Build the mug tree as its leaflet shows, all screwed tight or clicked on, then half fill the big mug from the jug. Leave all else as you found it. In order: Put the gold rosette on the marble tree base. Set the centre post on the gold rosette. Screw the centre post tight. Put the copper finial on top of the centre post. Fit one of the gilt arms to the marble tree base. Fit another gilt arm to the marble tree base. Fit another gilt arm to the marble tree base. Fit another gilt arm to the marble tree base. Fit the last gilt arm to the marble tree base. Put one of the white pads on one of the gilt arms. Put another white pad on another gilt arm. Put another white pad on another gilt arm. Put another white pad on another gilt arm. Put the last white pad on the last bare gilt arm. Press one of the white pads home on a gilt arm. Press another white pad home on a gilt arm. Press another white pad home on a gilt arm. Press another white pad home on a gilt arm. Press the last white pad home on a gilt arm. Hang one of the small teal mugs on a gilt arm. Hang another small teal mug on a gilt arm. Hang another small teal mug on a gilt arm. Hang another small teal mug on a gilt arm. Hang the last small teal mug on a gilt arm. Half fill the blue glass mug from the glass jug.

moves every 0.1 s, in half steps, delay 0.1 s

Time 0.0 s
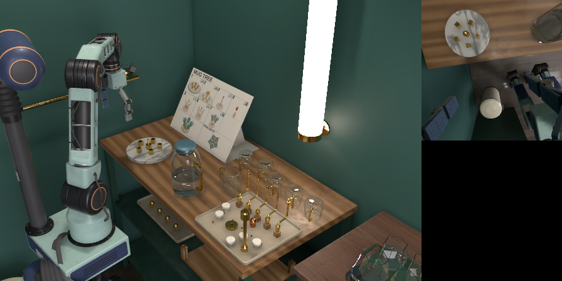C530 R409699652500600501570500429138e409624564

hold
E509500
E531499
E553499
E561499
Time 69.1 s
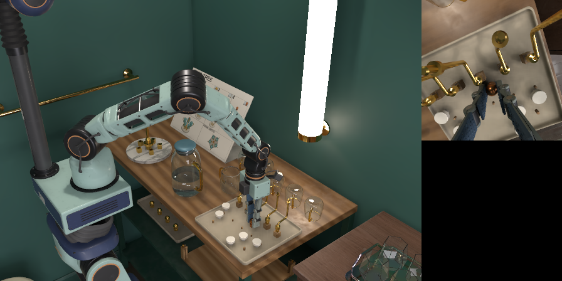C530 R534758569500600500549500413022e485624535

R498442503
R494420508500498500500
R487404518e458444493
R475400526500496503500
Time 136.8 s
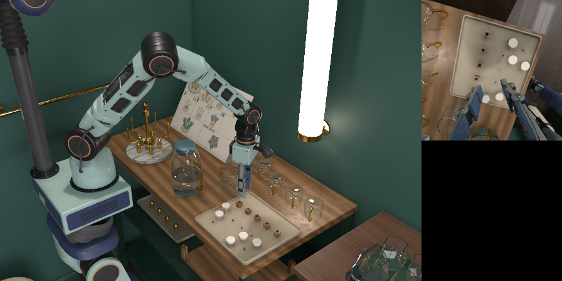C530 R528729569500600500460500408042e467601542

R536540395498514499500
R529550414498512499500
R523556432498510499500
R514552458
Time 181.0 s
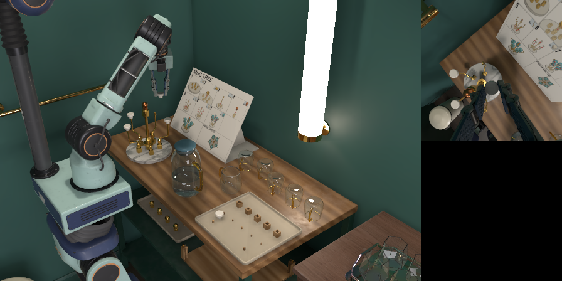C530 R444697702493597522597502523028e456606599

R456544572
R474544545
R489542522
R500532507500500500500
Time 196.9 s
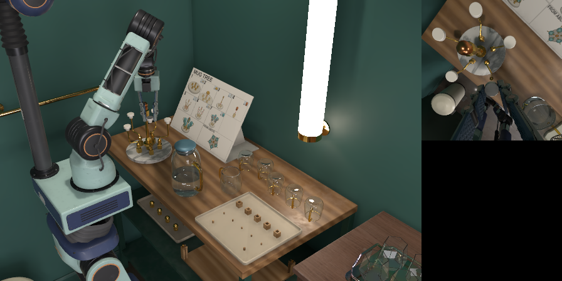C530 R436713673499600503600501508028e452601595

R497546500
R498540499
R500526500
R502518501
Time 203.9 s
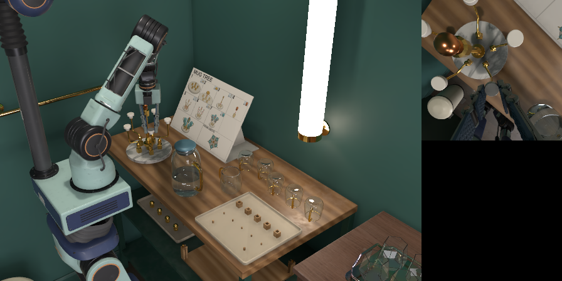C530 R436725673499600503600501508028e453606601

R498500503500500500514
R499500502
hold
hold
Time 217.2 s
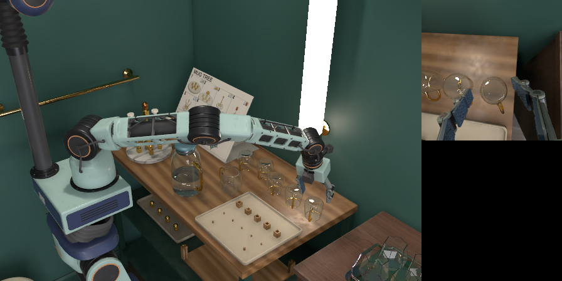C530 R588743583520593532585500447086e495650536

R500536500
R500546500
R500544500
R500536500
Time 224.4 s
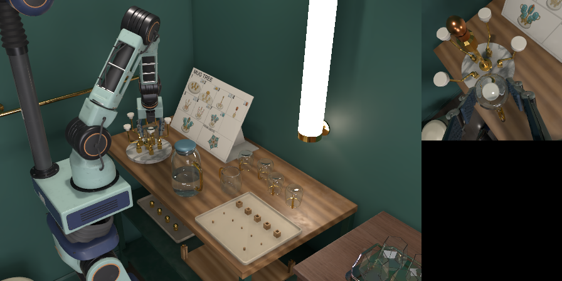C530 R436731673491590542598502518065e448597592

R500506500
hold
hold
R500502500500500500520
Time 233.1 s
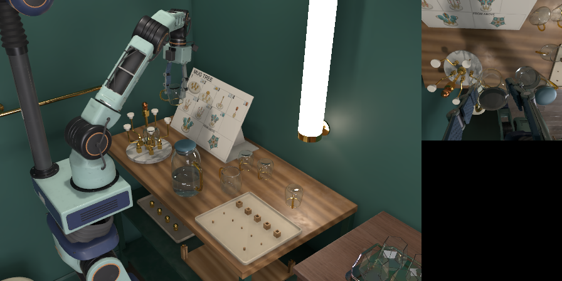C530 R460687680491599486579499439065e452608604

R385478567498542503500e453518553
R385488567498542503500
R387504568496542505500
R391522566496540505500
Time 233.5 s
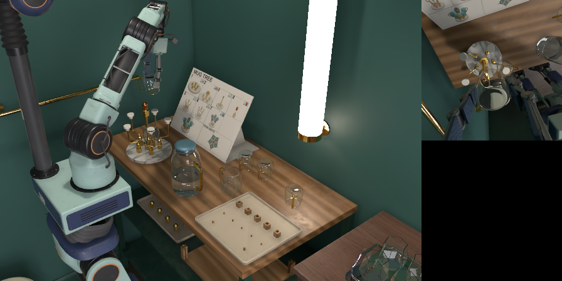C530 R432682696483598488553499415065e439614618

R407548555496534502500
R429566542499528502500
R451582529500520503500
R472588517500512503500
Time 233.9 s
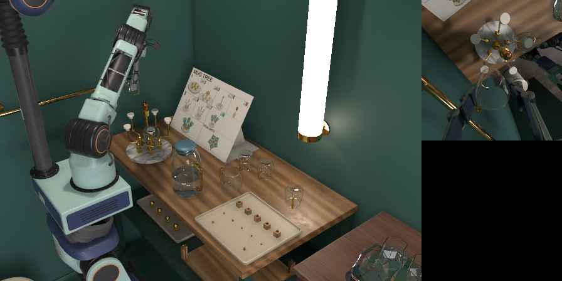C530 R413694707479597490531497405065e432622627

R488574509499506502500
R495554504
R500532500
R501520498
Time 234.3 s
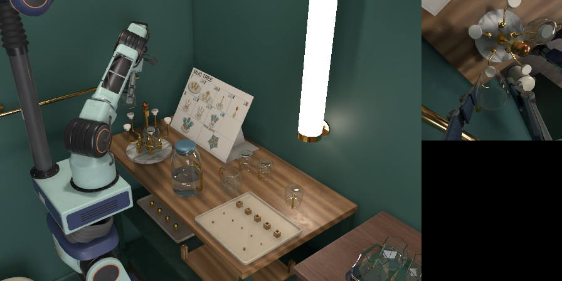C530 R410708709478597490527496404065e432626630

R503508500
hold
hold
hold
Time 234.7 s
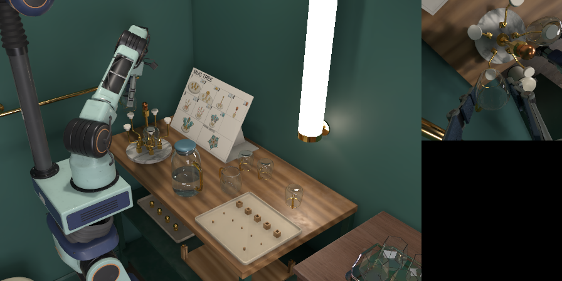C530 R410710709478597490527496404065e432626630

R498510499503502500500e511498498
R500524497
R501544496502502501500
R502562497500502500500
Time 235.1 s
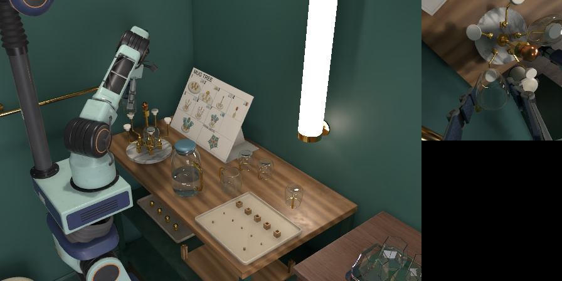C530 R410715708478597492526498404065e435627629

R501570498
R500566497
R501548498
R501532498
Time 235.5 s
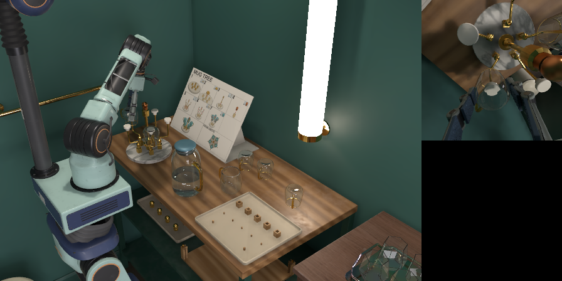C530 R410728708478597491526497403065e435631631

R500520500
R500514500
R500506500
hold
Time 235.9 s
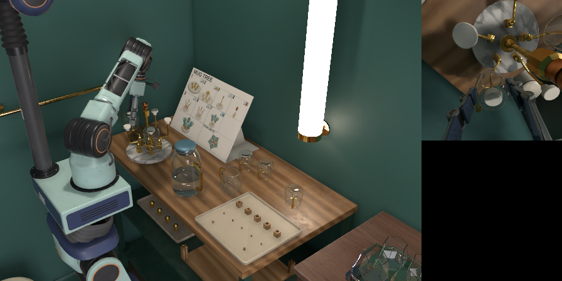C530 R410732708478597492526498403065e435633632

hold
R500502500500500500521
hold
hold
hold
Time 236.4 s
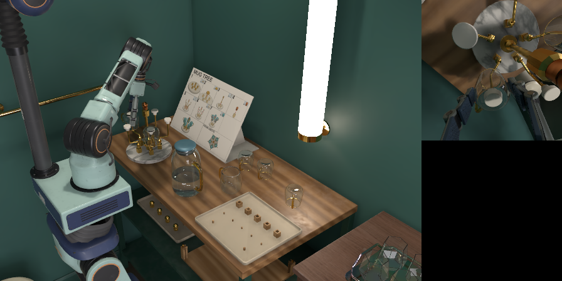C530 R410732708478597492526498403079e435633632

hold
hold
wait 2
R500486500
R500468500
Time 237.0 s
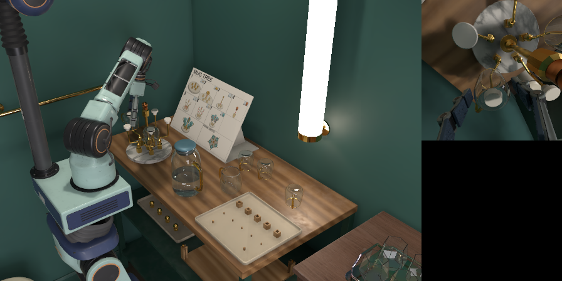C530 R410732708478597492526497403086e435633632

R501442498
R503418500
R509398494
R517392488500498500500e506456472
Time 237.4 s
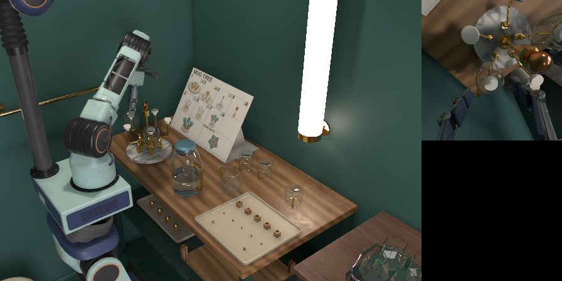C530 R411715707478597492526498403086e435625628

R535400476501498498500
R555410466502496497500
R573430452502494497500
R590452440502494497500
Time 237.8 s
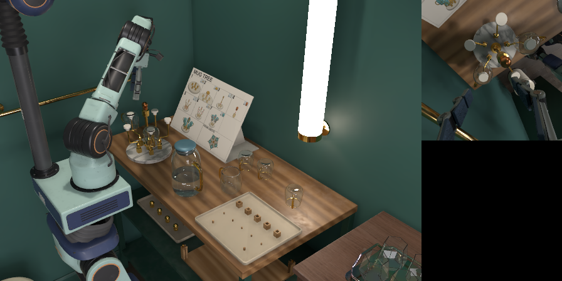C530 R420697702480598494528499404086e437616621

R604478430502492494500
R612496426503492492500e541462431
R611514428504492495500
R612524426504492495500
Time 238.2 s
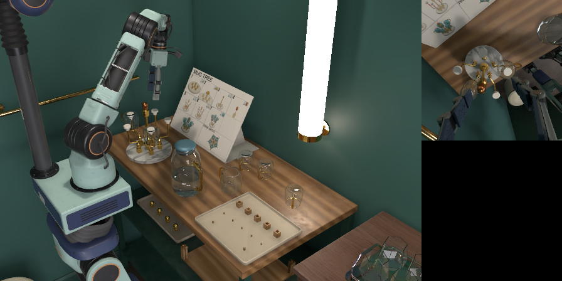C530 R443693687484599496533501406086e445605606

R609530427503492492500
R609532427503492492500
R611534428503492492500
R612536426503492492500
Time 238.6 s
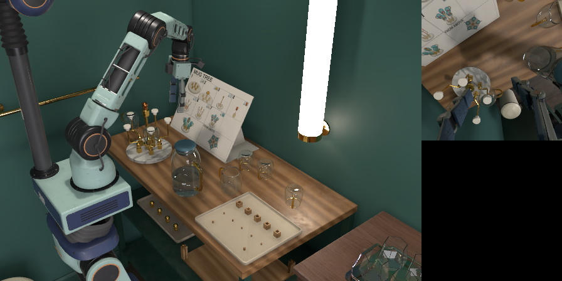C530 R470700669490599498540503408086e454600591

R609534427503492492500e536502455
R611534428503492492500
R611536428503492492500
R609536427502492494500
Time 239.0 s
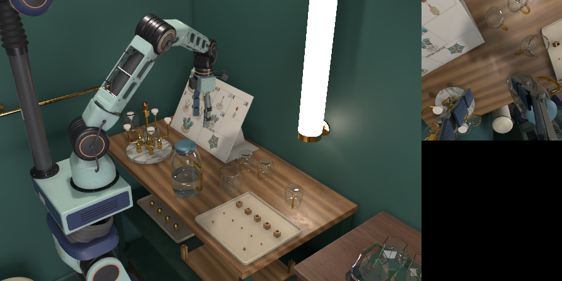C530 R495708653495600501546503411086e462602582

R608534428503492492500
R611534428503492492500
R611534428503494492500e543526459
R611534428503494492500
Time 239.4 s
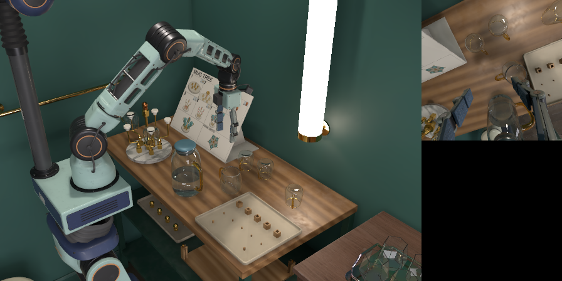C530 R519716638499600503551503414086e471606574

R609534427503492492500
R610534430504492491500
R610538430504492491500
R608540428503492492500
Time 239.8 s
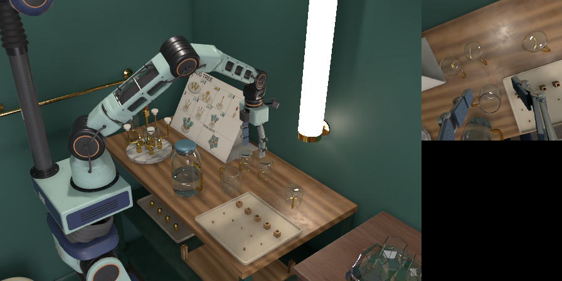C530 R543723622504600506556502417086e480615566

R607542430502492491500
R603546432502494491500e543566469
R590548443503494492500
R577548450503494492500
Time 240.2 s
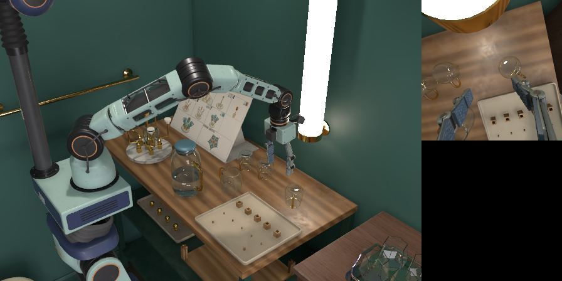C530 R565733607508599508561501421086e490630560

R552542467
R532538481
R516528492500500497500
R506518499
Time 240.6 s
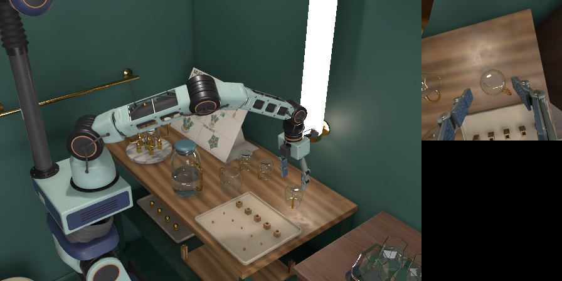C530 R573741602510599509562501422086e493638559

hold
R500502503
hold
hold
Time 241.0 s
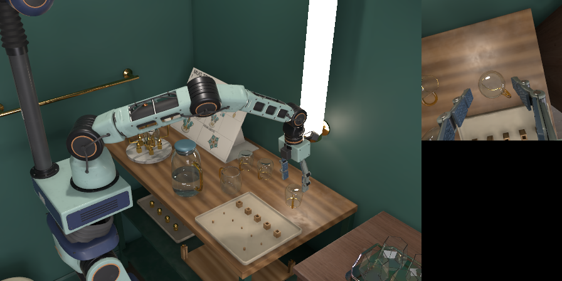C530 R574743602511599508562500422086e494639559

R500508500
R500520503
R500536503
R500546503
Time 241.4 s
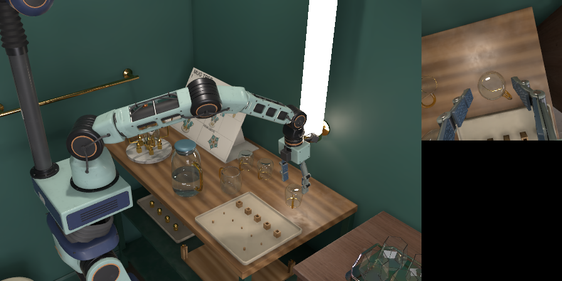C530 R574747602511599509562500422086e495642560

R500544500
R500536500
R500524500
R500514500
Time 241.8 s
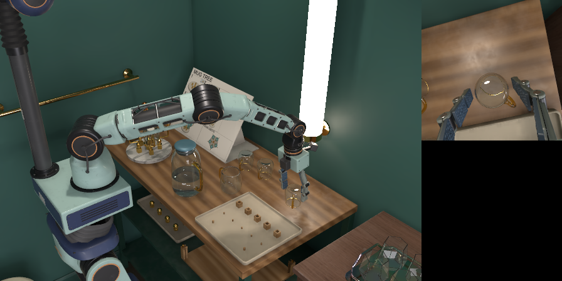C530 R574755602511599508562500422086e496647561

R500508500
hold
hold
R500498500500500500474
hold
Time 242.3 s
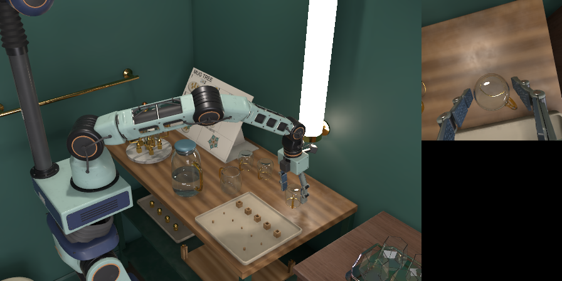C530 R574756603511599508562500422086e496647561

hold
hold
hold
hold
hold
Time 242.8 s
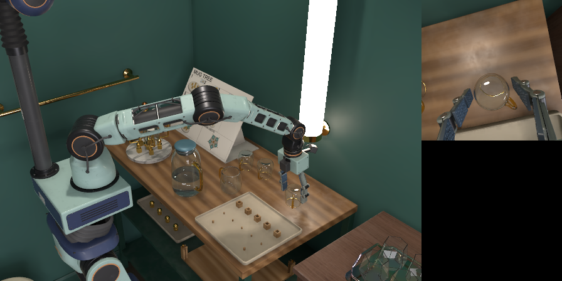C530 R574756603511599508562500422078e496647561

hold
hold
hold
R500500500500500500492
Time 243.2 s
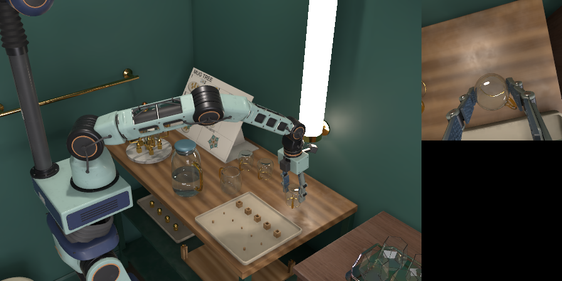C530 R574756603511599508562500422065e496647561

hold
hold
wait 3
R500488500
R499470502
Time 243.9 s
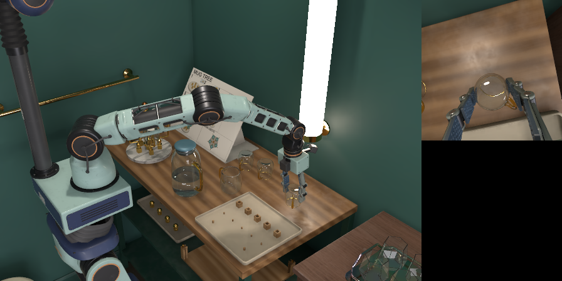C530 R574755603511599508562500422065e496647561

R489442504500496500500
R474422511500490500500
R449416522499482502500e474426485
R425424534498474503500e467422488
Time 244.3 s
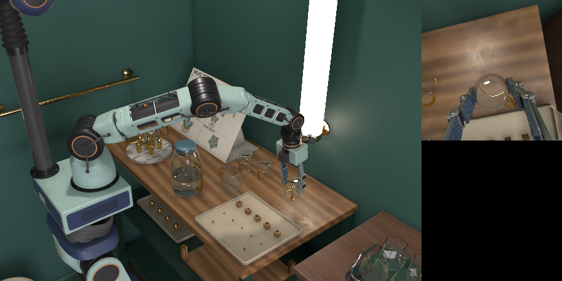C530 R571744604511599509565500424065e493638559

R406436542496466502500e462422494
R393444550495460504500
R382452554496458505500
R380460558498456506500
